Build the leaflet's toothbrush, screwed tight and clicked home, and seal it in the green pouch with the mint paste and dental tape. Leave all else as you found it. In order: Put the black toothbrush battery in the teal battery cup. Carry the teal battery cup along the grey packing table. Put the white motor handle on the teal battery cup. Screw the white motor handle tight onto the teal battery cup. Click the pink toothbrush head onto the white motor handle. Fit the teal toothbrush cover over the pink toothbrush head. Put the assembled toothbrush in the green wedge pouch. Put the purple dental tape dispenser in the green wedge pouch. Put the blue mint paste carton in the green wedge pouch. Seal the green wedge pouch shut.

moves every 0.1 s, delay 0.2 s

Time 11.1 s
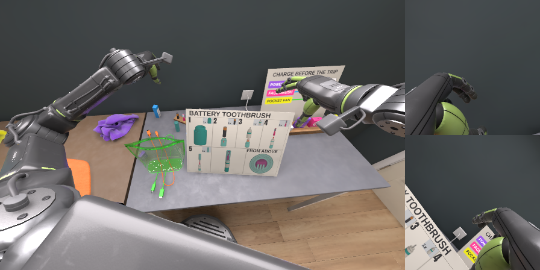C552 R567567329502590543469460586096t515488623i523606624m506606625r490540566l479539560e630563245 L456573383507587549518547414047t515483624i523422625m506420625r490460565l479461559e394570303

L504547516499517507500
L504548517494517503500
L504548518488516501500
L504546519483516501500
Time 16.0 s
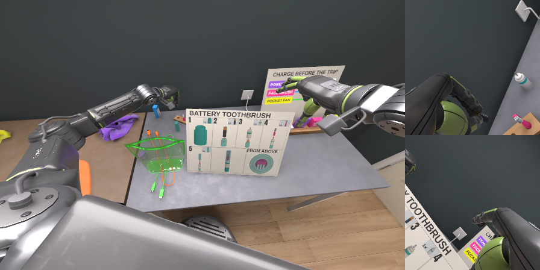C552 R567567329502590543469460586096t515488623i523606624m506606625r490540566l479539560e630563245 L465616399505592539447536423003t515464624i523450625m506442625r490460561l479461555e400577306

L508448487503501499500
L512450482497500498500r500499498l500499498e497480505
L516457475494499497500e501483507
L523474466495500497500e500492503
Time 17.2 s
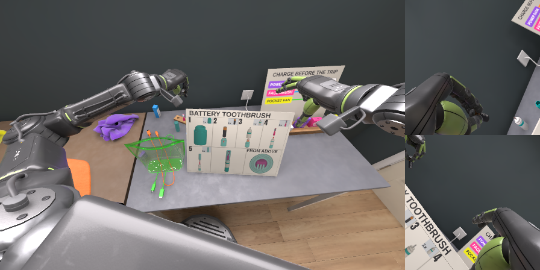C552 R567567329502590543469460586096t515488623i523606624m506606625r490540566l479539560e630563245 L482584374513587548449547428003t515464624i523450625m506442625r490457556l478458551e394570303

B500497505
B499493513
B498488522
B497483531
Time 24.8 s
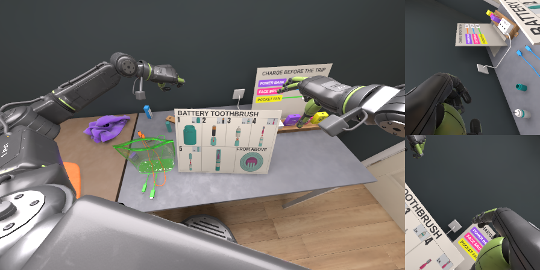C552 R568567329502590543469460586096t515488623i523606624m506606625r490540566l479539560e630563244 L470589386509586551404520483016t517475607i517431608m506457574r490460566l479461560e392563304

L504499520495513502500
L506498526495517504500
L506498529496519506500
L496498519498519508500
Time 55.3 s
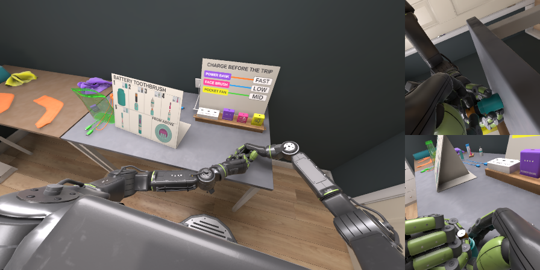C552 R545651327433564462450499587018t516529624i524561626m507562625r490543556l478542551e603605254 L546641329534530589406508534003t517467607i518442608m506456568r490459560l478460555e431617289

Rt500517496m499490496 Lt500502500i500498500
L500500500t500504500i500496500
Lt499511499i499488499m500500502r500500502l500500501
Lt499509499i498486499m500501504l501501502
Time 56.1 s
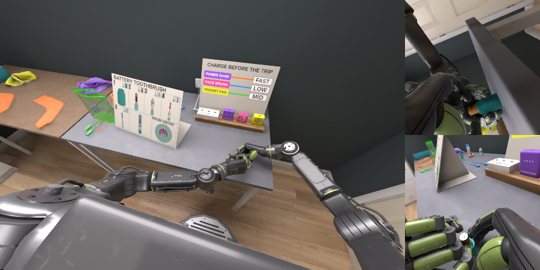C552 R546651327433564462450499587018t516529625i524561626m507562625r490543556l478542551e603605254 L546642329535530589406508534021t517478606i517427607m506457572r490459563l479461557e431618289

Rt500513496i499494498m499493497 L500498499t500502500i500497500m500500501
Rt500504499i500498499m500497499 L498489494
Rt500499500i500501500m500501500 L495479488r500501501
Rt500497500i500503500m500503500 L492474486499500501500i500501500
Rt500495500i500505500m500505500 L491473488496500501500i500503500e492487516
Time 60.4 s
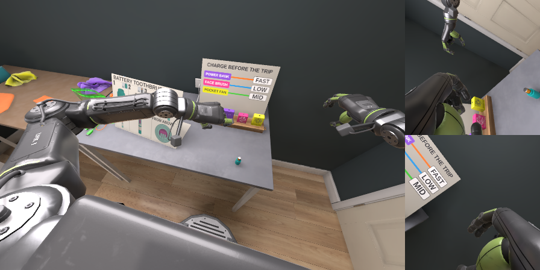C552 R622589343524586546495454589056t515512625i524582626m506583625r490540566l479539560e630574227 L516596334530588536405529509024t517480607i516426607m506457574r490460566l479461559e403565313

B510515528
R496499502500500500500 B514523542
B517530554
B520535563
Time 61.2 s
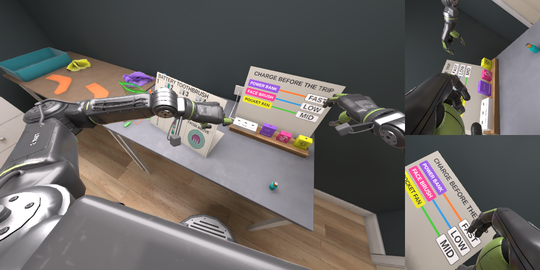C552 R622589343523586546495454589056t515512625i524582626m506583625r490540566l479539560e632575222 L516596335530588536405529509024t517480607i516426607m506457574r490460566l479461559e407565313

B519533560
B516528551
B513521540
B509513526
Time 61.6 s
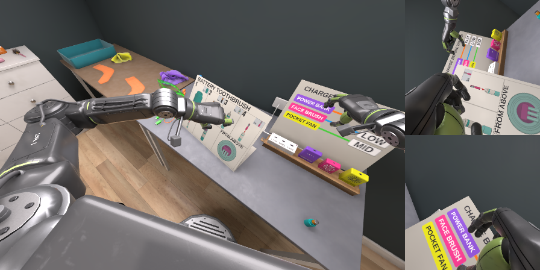C552 R622588342523586546495454589056t515512625i524582626m506583625r490540566l479539560e632574222 L516596334531588536405529509024t517480607i516426607m506457574r490460566l479461559e406565312

B504506511
B504503508
B510505518
B519510533
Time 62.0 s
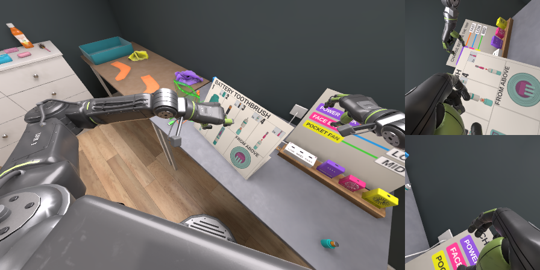C552 R623588342524586546495454589056t515512625i524582626m506583625r490540566l479539560e631574226 L516596334531588536405529510024t517480607i516426607m506457574r490460566l479461559e404565312

B527515547
B533519558
B537522565
B539524569
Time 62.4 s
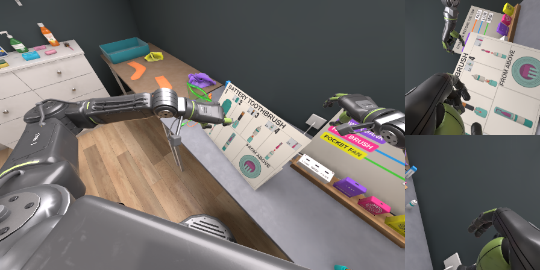C552 R622588344523586546495454588056t515512625i524582626m506583625r490540566l479539560e630575224 L515596335530588536405529509024t517480607i516426607m506457574r490460566l479461559e404565314

B539524571
B538523570
B535522565
B531519556
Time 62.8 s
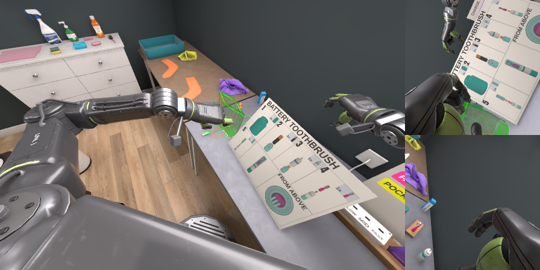C552 R622589343523586546495454589056t515512625i524582626m506583625r490540566l479539560e630574227 L516596334530588536405529509024t517480607i516426607m506457574r490460566l479461559e403565312

B526515545
B519510532
B510505518
hold
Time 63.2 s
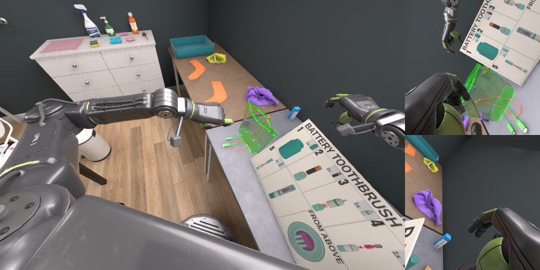C552 R622589342523586546495454589056t515512625i524582626m506583625r490540566l479539560e631574226 L516596334531588536405529509024t517480607i516426607m506457574r490460566l479461559e403565311

hold
hold
hold
hold
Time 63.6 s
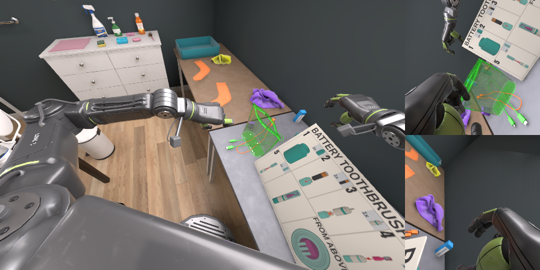C552 R622588343523586546495454589056t515512625i524582626m506583625r490540566l479539560e630574227 L516596334530588536405529510024t517480607i516426607m506457574r490460566l479461559e403565313

hold
hold
hold
hold
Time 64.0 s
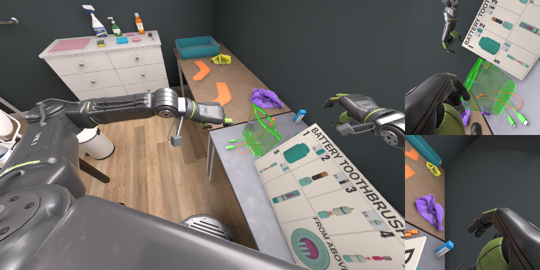C552 R622589343523586546495454589056t515512625i524582626m506583625r490540566l479539560e630574227 L516596334530588536405529509024t517480607i516426607m506457574r490460566l479461559e403565313

hold
Re498505502
Re495514504
Re492521505
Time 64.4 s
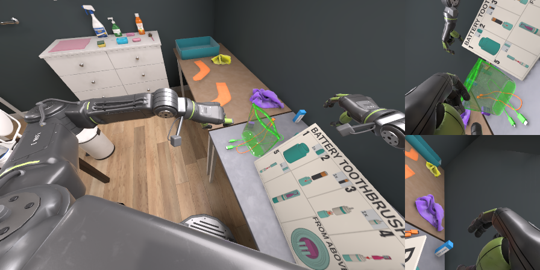C552 R622589343523586546495454589056t515512625i524582626m506583625r490540566l479539560e630574227 L516596335530588536405529509024t517480607i516426607m506457574r490460566l479461559e403565313

Re489526508
Re487527509
R497501500e484529512
R501502501500500500500e503493499
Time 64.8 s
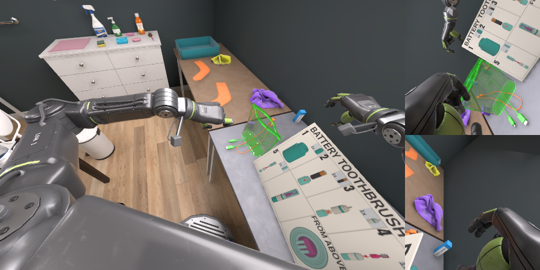C552 R624587343524585546495454589056t515512625i524582626m506583625r490540566l479539560e628582229 L516596335530588536405529509024t517480607i516426607m506457574r490460566l479461559e404565313

hold
R502499500500500500500
hold
hold
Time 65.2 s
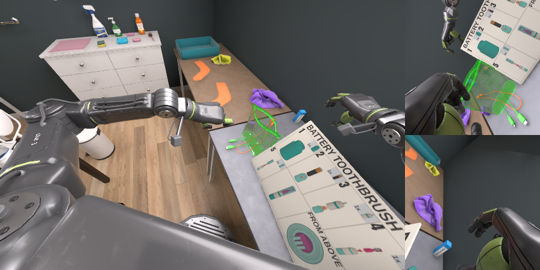C552 R623588343524585546495454588056t515512625i524582626m506583625r490540566l479539560e627582229 L516596335530588536405529509024t517480607i516426607m506457574r490460566l479461559e403565313

Re502495500
R499498499e507484497
R499498500e509477496
Re509474496
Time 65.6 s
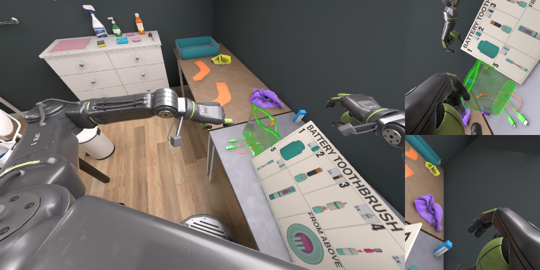C552 R623588343524586546495454589056t515512625i524582626m506583625r490540566l479539560e628581228 L516596334530588536405529509024t517480607i516426607m506457574r490460566l479461559e403565313

Re507477497
Re505480499
Re504481500
Re504482499
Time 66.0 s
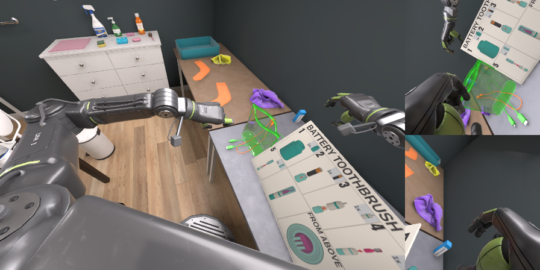C552 R623588343524586546495454589056t515512625i524582626m506583625r490540566l479539560e631571227 L516596334530588536405529509024t517480607i516426607m506457574r490460566l479461559e403565313

Re503484500
R499499499e502486501
Re502485500
Re502484500
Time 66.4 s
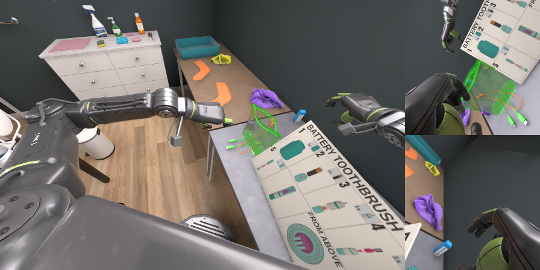C552 R623588343524585546495454588056t515512625i524582626m506583625r490540566l479539560e633563226 L516596334530588536405529509024t517480607i516426607m506457574r490460566l479461559e403565313

Re501486502
Re501488501
Re501488501
Re501488502
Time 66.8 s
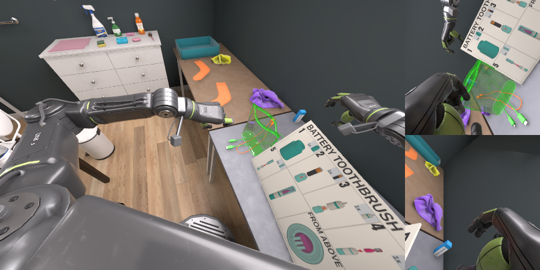C552 R623588343524585546495454588056t515512625i524582626m506583625r490540566l479539560e634556226 L516596334530588536405529509024t517480607i516426607m506457574r490460566l479461559e403565313

Re501489503
Re500488502 Le499500500
R498499499
Re499494502
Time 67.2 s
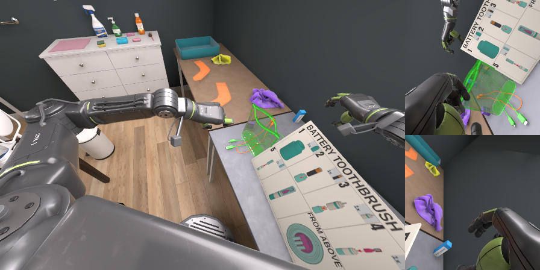C552 R623588343524585546495454588056t515512625i524582626m506583625r490540566l479539560e634551226 L516596334530588536405529509024t517480607i516426607m506457574r490460566l479461559e403565313

hold
hold
hold
hold
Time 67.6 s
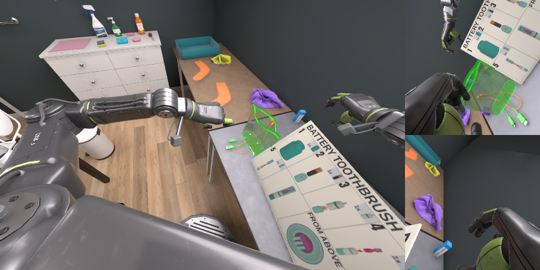C552 R623588343524585546495453588056t515512625i524582626m506583625r490540566l479539560e634548226 L516596334530588536405529509024t517480607i516426607m506457574r490460566l479461559e403565313

R511499496498503501500
R524498492496506502500
R535498487497508502500
R542500484500509501500
R543506484503509499500
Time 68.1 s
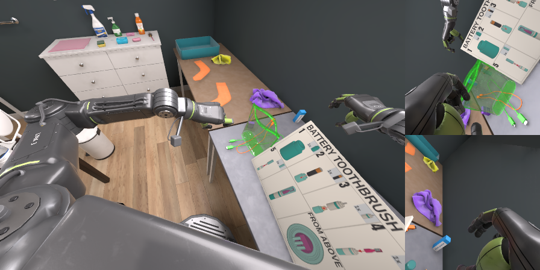C552 R627588342524587543499455590056t515512625i524582626m506583625r490540566l479539560e634548225 L516596334530588536405529509024t517480607i516426607m506457574r490460566l479461559e403565313

R540515485504509498500
R532528489503510499500
R524538492501511503500
R517541496494511509500
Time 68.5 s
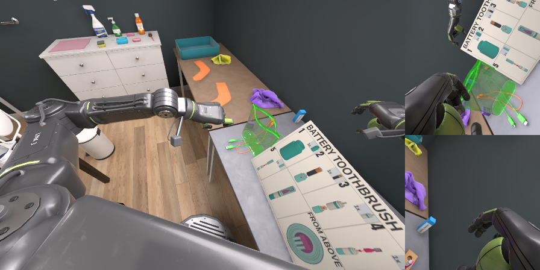C552 R647591335530586541512454588056t515512625i524582626m506583625r490540566l479539560e634550218 L516596334530588536405529509024t517480607i516426607m506457574r490460566l479461559e403565313

R513540498488512514500e500498524 Le499500500
R510536499484511516500
R510532499483509517500
R508529500483508517500
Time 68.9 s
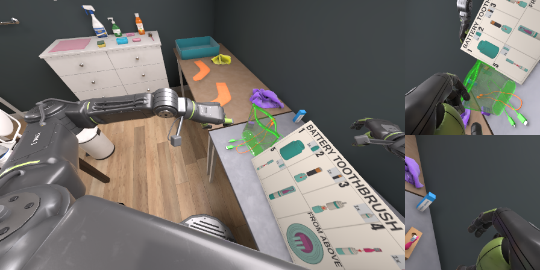C552 R656610332525592529533464587056t515512625i524582626m506583625r490540566l479539560e634552224 L516596335530588536405529509024t517480607i516426607m506457574r490460566l479461559e403565313

R507526500485506515500
R503524500491503509500
R500522499
R499512498
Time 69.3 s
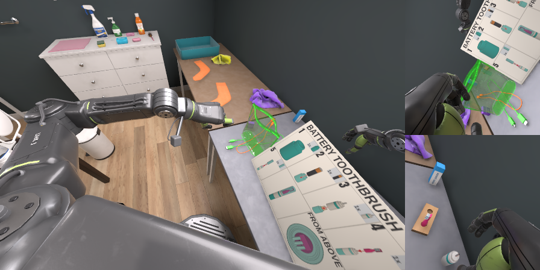C552 R660624331503600502548497588056t515512625i524582626m506583625r490540566l479539560e632551237 L516596334530588536405529509024t517480607i516426607m506457574r490460566l479461559e403565313

hold
R499498499
hold
hold
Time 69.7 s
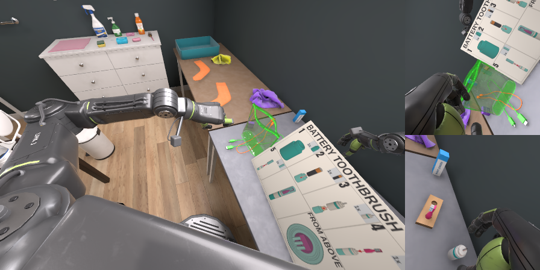C552 R660631330500600500549500587056t515512625i524582626m506583625r490540566l479539560e631553240 L516596334530588536405529509024t517480607i516426607m506457574r490460566l479461559e403565313

hold
Lt500501501i500499502m500500501
Lt501505508i500493511m499499512
Lt501514515i501481517m498490532
Lt498525515i505474514m499462547
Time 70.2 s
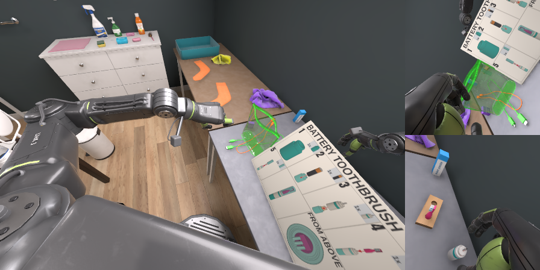C552 R660631330501600500549500587056t515512625i524582626m506583625r490540566l479539560e631554240 L516596334530588536405529509025t517481607i516425609m506457575r490460566l479461559e403565313

Lt498526508i506480506m501440538
Lt501518502i506491501m502455520
Lt500508499i504496499m502473502
Lm500488499
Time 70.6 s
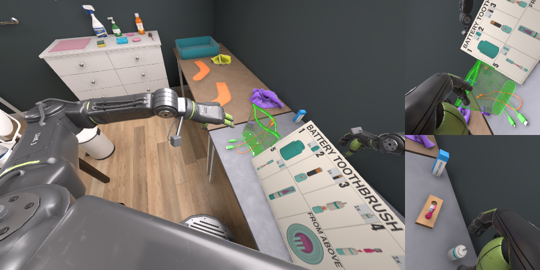C552 R660631330501600500549500587056t515512625i524582626m506583625r490540566l479539560e632554240 L516596334530588536405529509087t516507624i521397625m505412625r490460566l479461559e403565313

Lt498501500i501498499m500492499
hold
hold
hold
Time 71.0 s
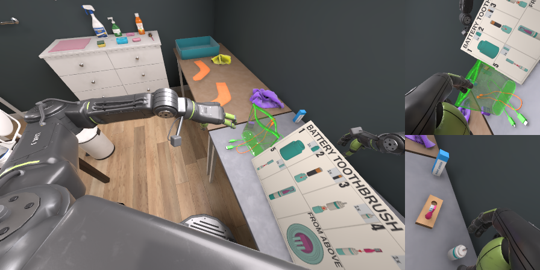C552 R660631330501600500549500587056t515512625i524582626m506583625r490540566l479539560e632554240 L516596334530588536405529509096t515512623i524395624m506394625r490460566l479461559e403565313

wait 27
R503508500500500501500t500504500i500495500m500495500
R507518501
R505521501t500504500i500495500m500495500
R501520500t500504500i500495500m500495500
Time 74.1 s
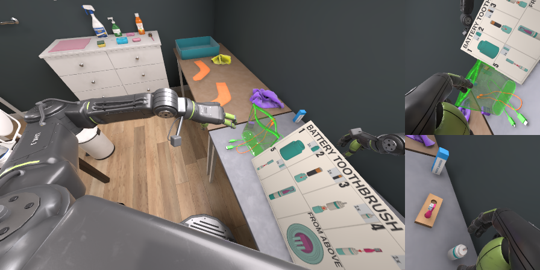C552 R662633331500600500549500587052t515513625i524580626m506580625r490540566l479539560e631554241 L516596334530588536405529509096t515512623i524394624m506394625r490460566l479461559e403565313

R499519500t500504500i500495500m500495500e496508510
R499517499t500504500i500494500m500495500e496507509
R498509499t500504500i500494500m500495500
Rt500505500i500494500m500495500
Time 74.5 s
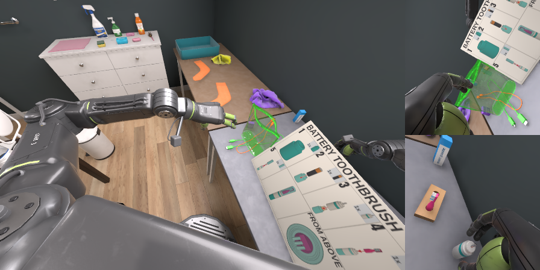C552 R662642331499600500549501587042t515517625i524574626m506575625r490540566l479539560e630559245 L516596334530588536405529509096t515512623i524394624m506394625r490460566l479461559e403565313

Rt500505500i500494500m500495500
R499498499t500506500i500494500m500495500
Rt500506500i500494500m500495500
Rt500506500i500494500m500495500
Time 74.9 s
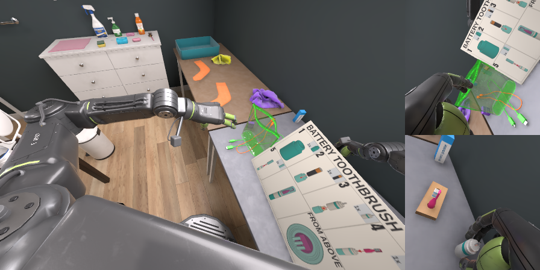C552 R662645331500600500549500587029t515523625i524566626m506568625r490540566l479539560e629560246 L516596334530588536405529509096t515512623i524394624m506394625r490460566l479461559e403565313

Rt500506500i500494500m500495500
Rt500501500i500499500m500495500
Rt500505499i499497499m500498499
Rt501513496i499494497m500496497r500500498l500501498
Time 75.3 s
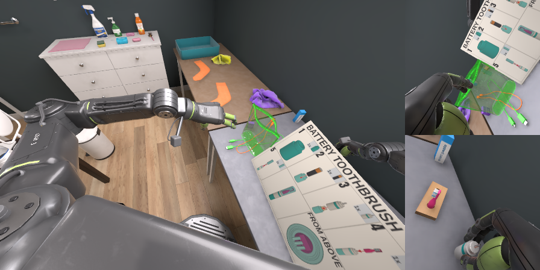C552 R662645331500600500549500587019t515528625i524561626m506563626r490540566l479539560e629560246 L516596334530588536405529509096t515512623i524394624m506394625r490460566l479461559e403565313

Rt502520494i498491497m500494497r500500497l501500497
Rt501516496i499492498m500494498l501501497
Rt501514496m500494498r500500497l501501497
Rm500493497r500500497
